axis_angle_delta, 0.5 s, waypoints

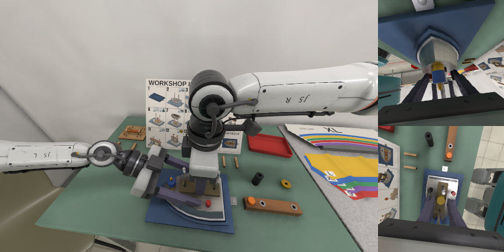R 333 1 102, 0 0 -100, -100 -1 0, 39. L 333 9 74, 1 -89 -46, 100 1 1, 78. Base. Camera 154 10 444, 77 9 -63, 12 -99 0

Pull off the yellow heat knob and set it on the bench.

right position: 0.0 0.0 -1.7; rotation: -0.11 0.99 0.01 0.2
left position: 0.0 0.1 -0.3; rotation: 0.97 0.19 -0.16 0.6
